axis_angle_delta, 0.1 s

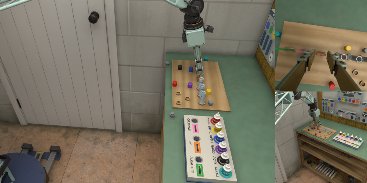R 1081 438 85, 26 0 -97, 1 -100 0, 44. Camera 887 -667 821, -9 76 -64, 99 11 0

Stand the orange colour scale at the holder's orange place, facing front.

position: 0.0 0.0 0.0; rotation: 0.30 -0.80 0.51 0.1; gripper: 3.0
